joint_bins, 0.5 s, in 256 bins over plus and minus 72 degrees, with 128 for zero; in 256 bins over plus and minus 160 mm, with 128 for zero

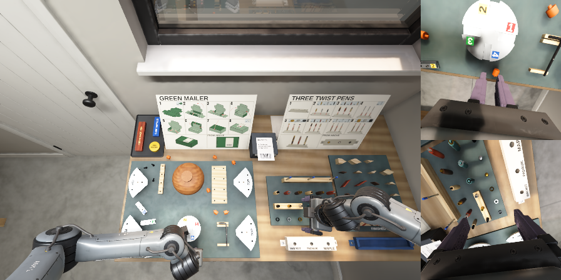R joints 8 77 -54 124 -56 -35 40, 220 -359 1030, 0 0 -100, -99 17 0, 94. L joints 18 29 -93 110 -58 -70 -31, 83 74 938, 0 0 -100, -1 -100 0, 22. Torso joints 785. Base. Head 0 69. Camera 216 0 1812, 36 0 -93, 0 -100 0

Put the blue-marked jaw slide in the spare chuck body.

128 128 128 128 128 128 128 255 136 122 113 118 144 134 113 59 128 128 128 128 128 128
